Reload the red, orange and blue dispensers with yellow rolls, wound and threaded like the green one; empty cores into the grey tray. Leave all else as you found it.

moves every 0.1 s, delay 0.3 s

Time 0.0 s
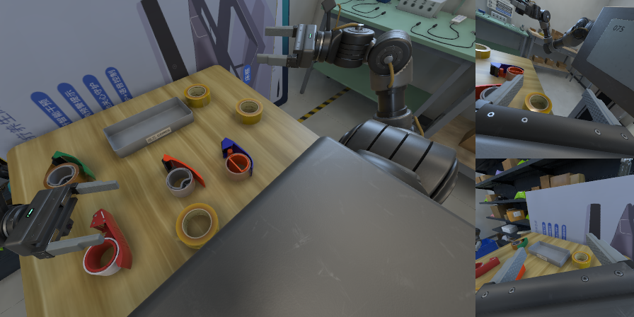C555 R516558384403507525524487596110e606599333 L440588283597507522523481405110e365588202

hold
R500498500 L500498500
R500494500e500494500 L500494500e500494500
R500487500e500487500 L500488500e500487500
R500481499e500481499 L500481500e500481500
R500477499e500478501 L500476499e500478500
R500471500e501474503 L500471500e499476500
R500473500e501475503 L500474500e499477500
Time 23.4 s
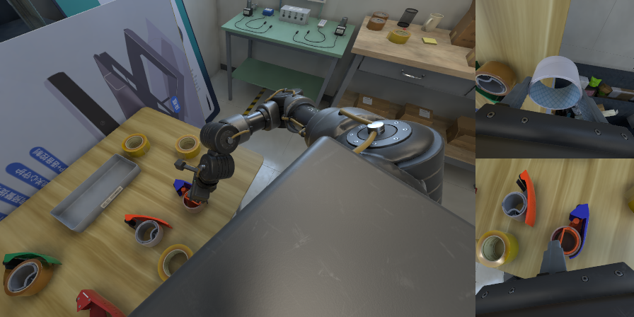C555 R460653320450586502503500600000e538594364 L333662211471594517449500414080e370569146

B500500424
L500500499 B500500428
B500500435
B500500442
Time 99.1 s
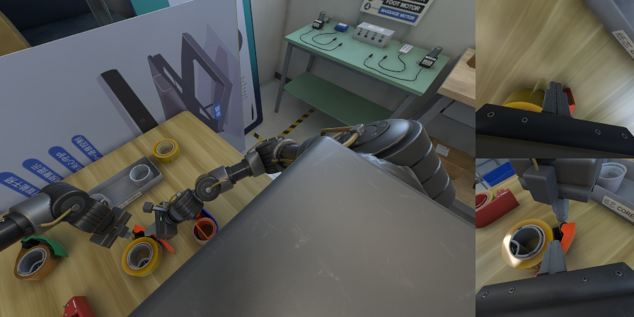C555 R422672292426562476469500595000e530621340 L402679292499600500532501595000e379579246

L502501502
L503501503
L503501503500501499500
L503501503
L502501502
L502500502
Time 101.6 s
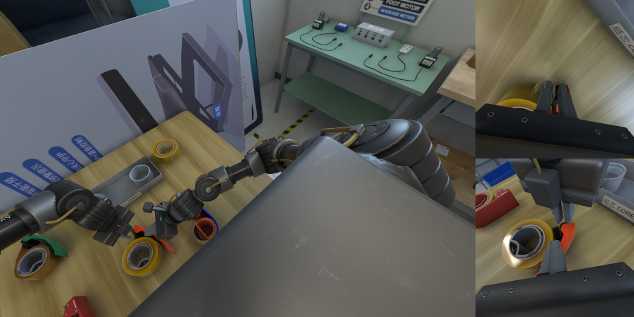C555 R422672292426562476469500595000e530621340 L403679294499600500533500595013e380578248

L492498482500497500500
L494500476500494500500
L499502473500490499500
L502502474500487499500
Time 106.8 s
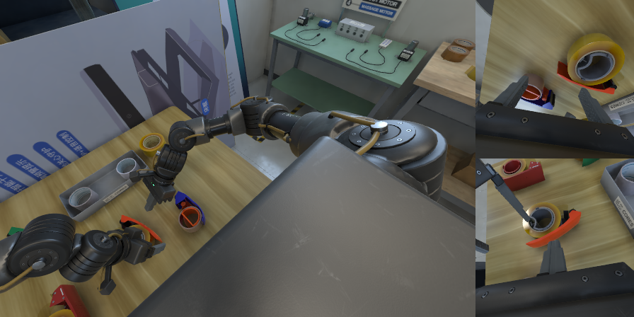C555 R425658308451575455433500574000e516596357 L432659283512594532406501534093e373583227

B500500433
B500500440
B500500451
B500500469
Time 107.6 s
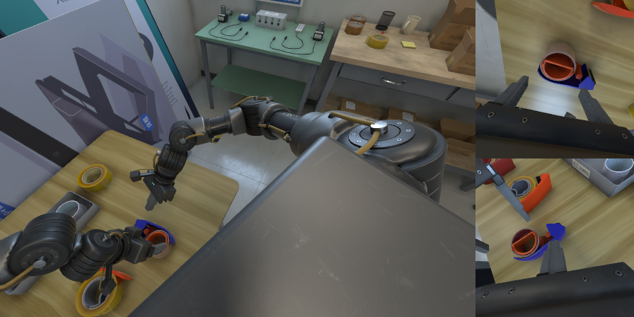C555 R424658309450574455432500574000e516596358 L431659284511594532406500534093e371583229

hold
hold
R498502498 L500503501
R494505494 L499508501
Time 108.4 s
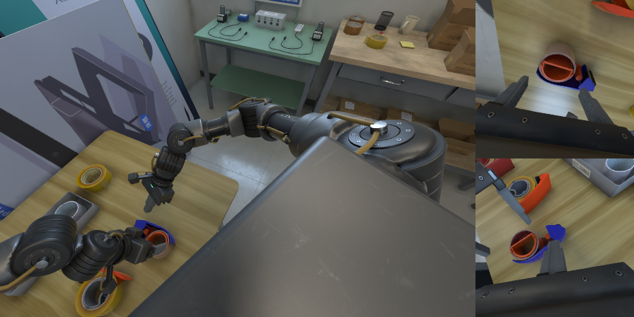C555 R422659307451574455432500574000e516597357 L431661284511594532406500534093e372584230

R484518483 L500524502
R488517488 L500522501
R494515493 L500520500
R498514497 L500518500
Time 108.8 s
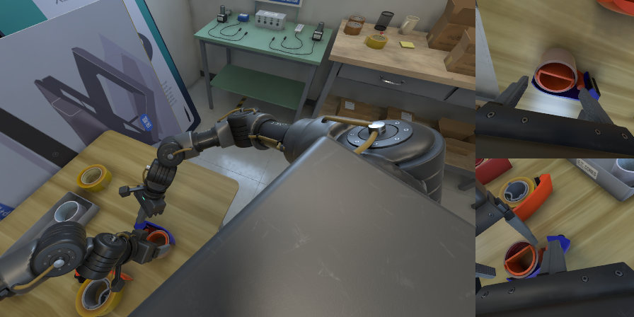C555 R415666299451574455432500574000e508601350 L431671285512594532406500534093e374591227

R500512499 L501517499
R500510500 L500514500
R501512501 L499511500
R501513501 L498507501e501501501
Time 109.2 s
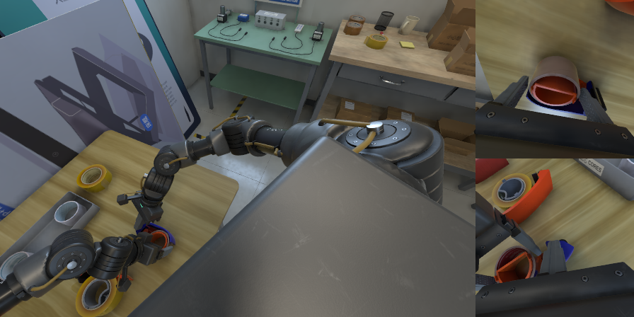C555 R412672297450574455432500574000e504604346 L431679285511594532406500534093e376597224

R501514501
L499501501
hold
L499500501500500500497
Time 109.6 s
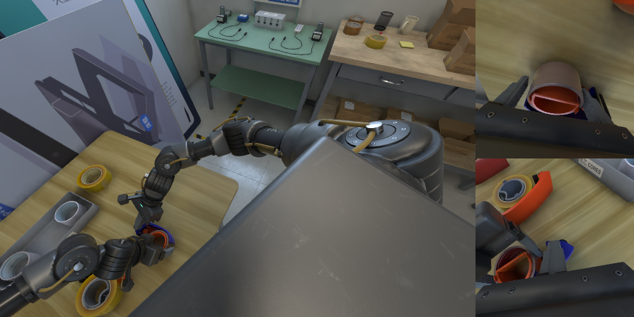C555 R411672297449573454432499574000e504605346 L431682285511594532406500534093e376599224

hold
hold
L499501501500500500497
hold
L500501500500500499497
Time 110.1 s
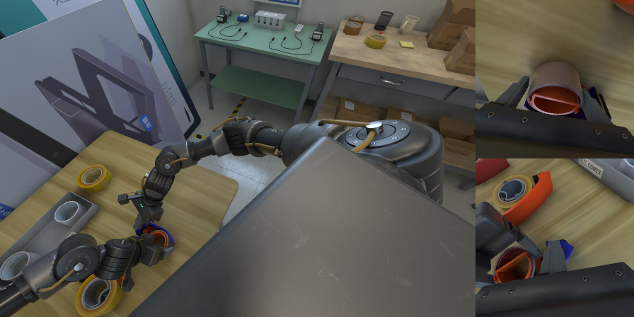C555 R412672297449573454432499574000e504605346 L431682285511594532406499533090e376599224

hold
L500501500499500499497
hold
L500501500500501500497
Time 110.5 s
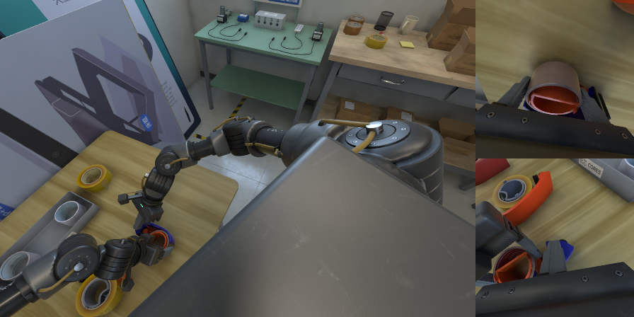C555 R412672297449573454432499574000e504605346 L431682285511594533406499533086e376599224

hold
L500501500500500500497
L500501500499500499497
L500501500499500499497
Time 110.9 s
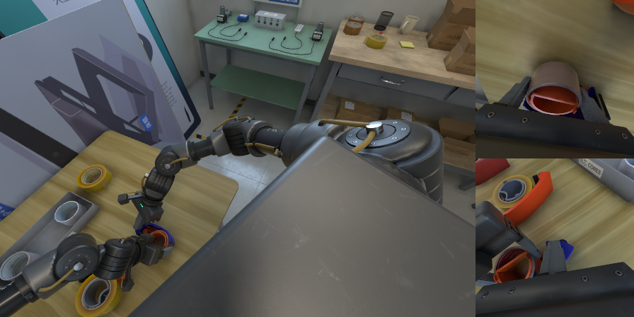C555 R412672297449573454432499574000e504605346 L431682285511594532406500533084e376599224

L500501500500501500497
L500501500500501500497
L500501500500500500497
hold
hold
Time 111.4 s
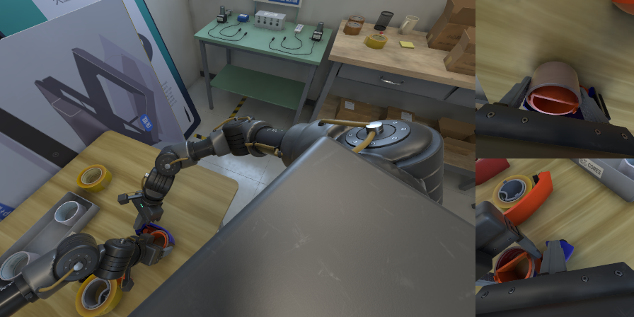C555 R412672297449573454432499574000e504605346 L430682285511594532406499533083e376599224

L500500500500500500497
L500499500
L500496500500501500500
L500494500
L499492500500503500500
L498492499500505500500
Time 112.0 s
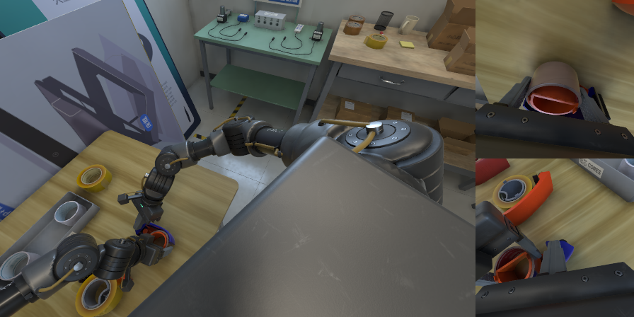C555 R412672297449573454432499574000e504605346 L431682285511594532406500533083e376599224

L496493497501508500500
L494496495500510499497
L492498495500512499500
L491498495500513500500
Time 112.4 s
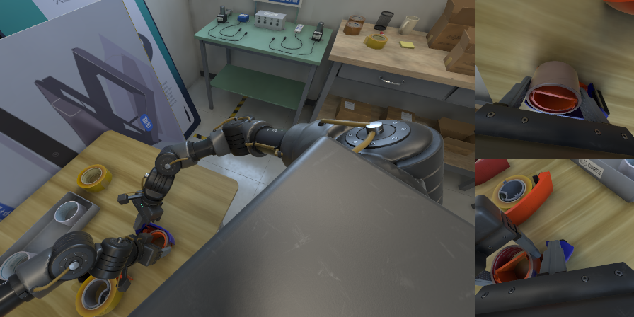C555 R412672297449573454432499574000e504605346 L430680285512594531407499538083e375597224

L491498495500512500500
L491498496500512500500
L492497497500510499500
L493494498500507500500
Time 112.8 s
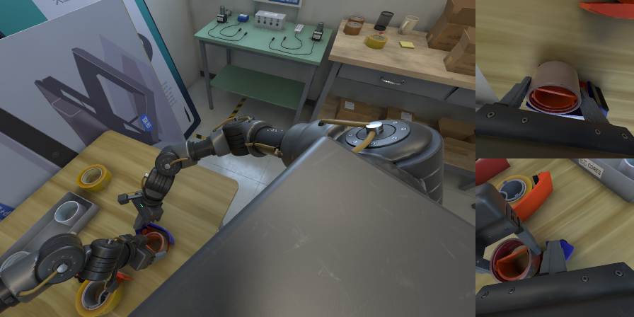C555 R412672297449573454432499574000e504605346 L427679283517594529415499553083e373594221

L495489499500504500500
L497484500e494486503
L499480500
L499477500500499500500
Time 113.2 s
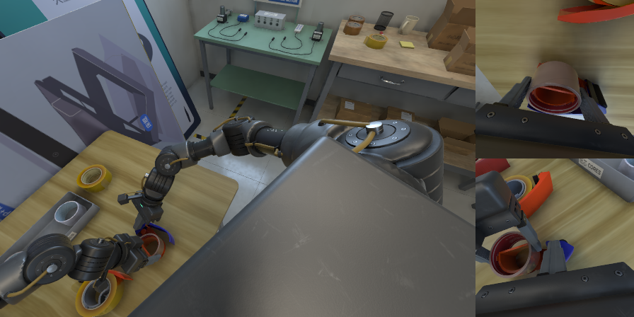C555 R412672297449573454432499574000e504605346 L425677281521594527422499563083e371592220

L499475500
L499476500
L498480501
L499487502
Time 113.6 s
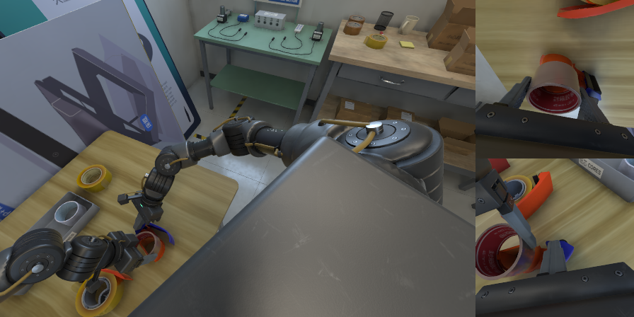C555 R412672297449573454432499574000e504605346 L425669281521594527422499563083e368586221

L498494502
hold
hold
hold
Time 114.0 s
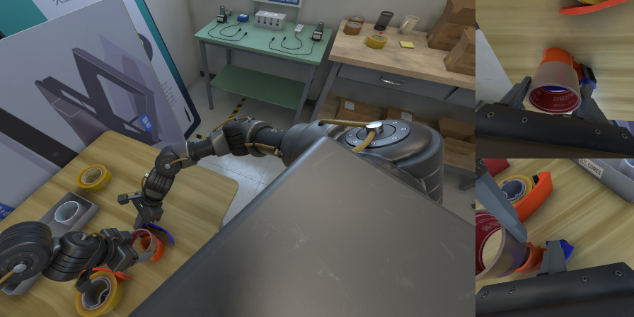C555 R411672297449573454432499574000e504605346 L425661281521594527422499563083e366581222

hold
hold
L498502502
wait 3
R501511501 L499499501
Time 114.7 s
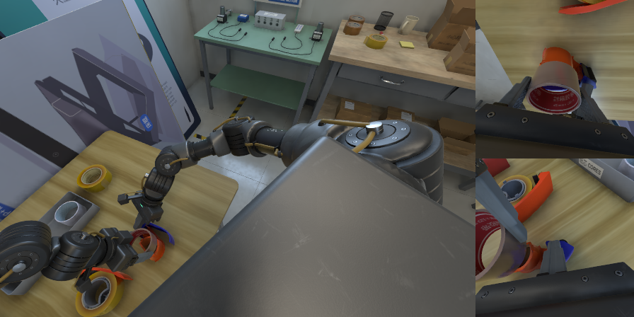C555 R411672297449573454432499574000e504605346 L425661281521594527422499563083e366581222

R501509501 L498498500
R501503501 L495495497500498499500
R502496501 L490494492500495499500
R507488504501503498500 L482494484500491500500
R512481506501506498500 L475496475500488500500
R522481510501510497500 L468499467500485500500e487492454
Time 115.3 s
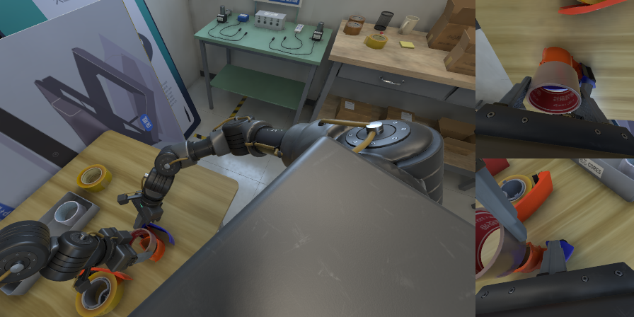C555 R412672297450573454432500574000e504604346 L425660281521594527422500562083e366580221

R530483514501514496500 L463501462500482500500
R539486520502518495500 L460502460500481500500
R543487522502520495500 L460503460500481500500
R546488522502521495500 L461503460499481500500
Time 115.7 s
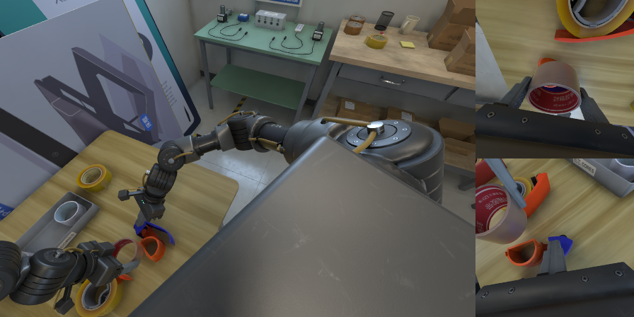C555 R417666299449576459438501579000e509603350 L416658271517594530413500549083e362578208

R546488522502521494500 L461503460500480500500
R546489523502521494500 L461503460500480500500
R545489523502521494500 L460503460500481501500
R541490520502519495500 L461502459500481501500e510484451
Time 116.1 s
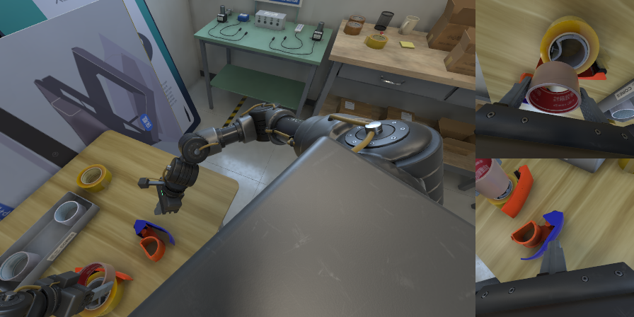C555 R434660308445580476462502593000e525601357 L399659255508594533403500524083e360575183

R534491517501516495500 L463502457500481500500e512482453
R525494512501511496500 L465503455500480500500e514482455
R516497508501507497500 L466503454500480500500
R508499504 L467503454500480500500
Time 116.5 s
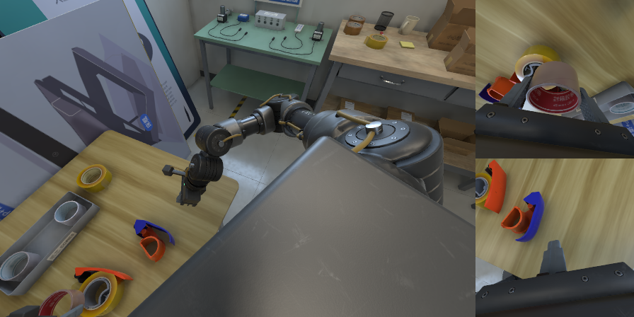C555 R452655317447584494490501600000e537597362 L383660239498594534400500496083e363570162

L468503453500480500500
L469502453500480501500
R500501500500500500500 L468502453500480501500
L468502453500481500500
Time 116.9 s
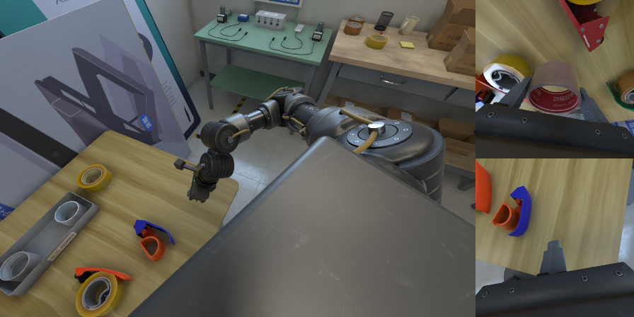C555 R459653320450586501502500600000e539593364 L369661220489594532405500469083e370563145

L469502454500481500500
L471502457500482500500
L476502464500484500500
L483501473500489500500
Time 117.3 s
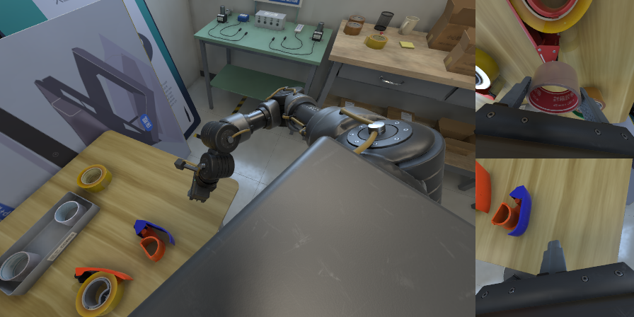C555 R459653320450586501502500600000e539593364 L357662201481594528417500444083e376557133

L489500483500493501500
L495500492
hold
L500500500
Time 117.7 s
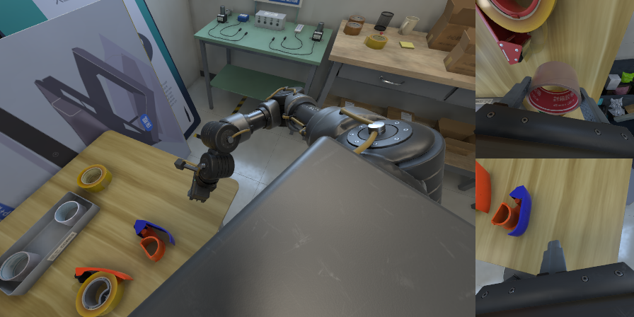C555 R460653320450586501502500600000e539593364 L347663186475594524432500427083e380553128

hold
L500500500
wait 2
L501499500
hold
L501499499
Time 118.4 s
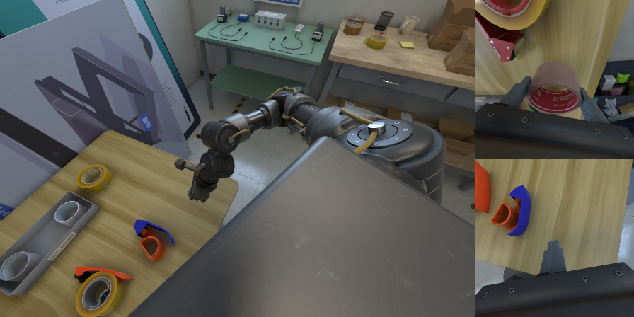C555 R460653320450586501502500600000e539593364 L345663184474594523433500425083e380552128

hold
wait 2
B502500496
B507500485
B513500470
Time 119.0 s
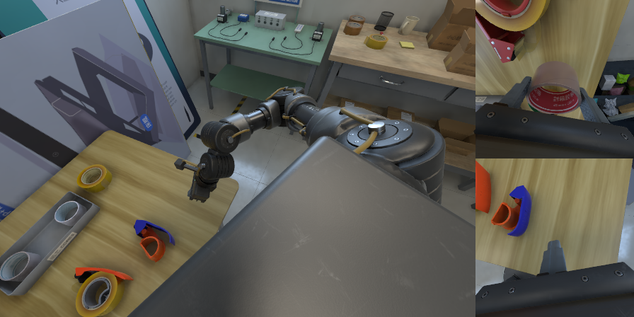C555 R460653320450586501502500600000e539593364 L346663183474594523433500425083e381552127

R500501502 L499501503 B520499454
R500501503 L499501504 B526499441
L499500504 B531498433
R501501502500501500500 L500499502 B533498428
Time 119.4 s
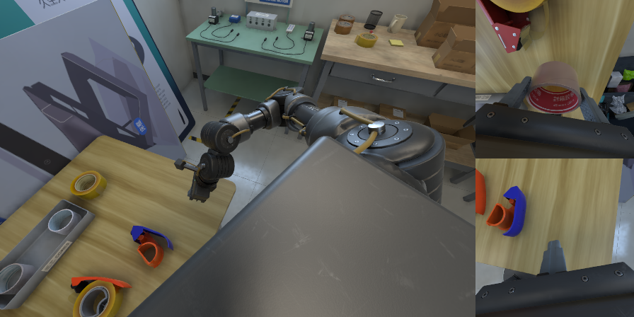C555 R459653321450586501502500600000e538593365 L345663184474594523433500425083e380552128

L500499502 B534498424
R501500500 B533498428
B530498433
L501499499 B526498443
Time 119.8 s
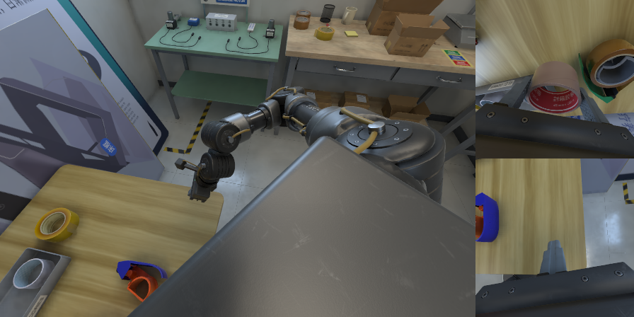C555 R460653321450586502503500600000e537593364 L346663184474594523433500425083e385552123

B520499456
B514499472
R500499497 L501500497 B507500486
R499499498500499500500 L501500496
